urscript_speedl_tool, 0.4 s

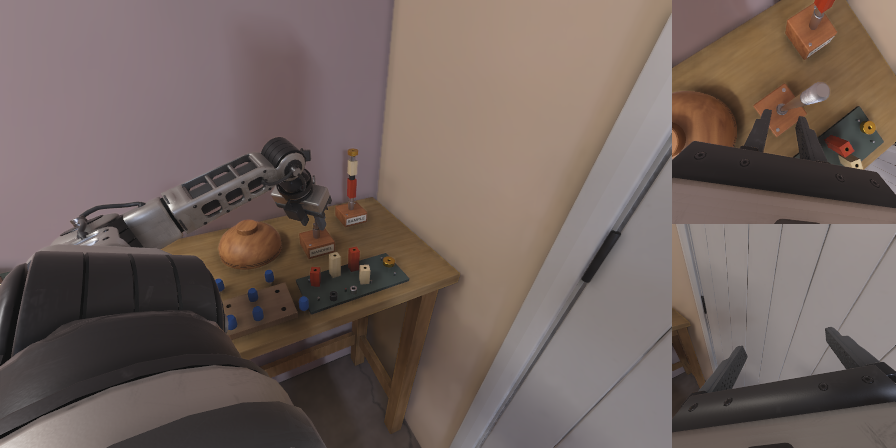R 461 84 -227, 56 18 81, 79 -43 -44, 110. L -53 373 574, 19 89 41, 91 0 -41, 35. Base. Head 55 33. Camera 465, 0 55 84, 100 0 0

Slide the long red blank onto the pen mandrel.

speedl(in_tool([0.000, 0.000, 0.000, 0.00, 0.00, 0.00]), a=5) # right
rq_move(0) # right
speedl(in_tool([-0.024, 0.128, -0.036, -0.41, -0.04, 0.86]), a=5) # left
rq_move(173) # left
set_base([0.000, 0.000, 0.000])
set_head([0.00, 0.00])
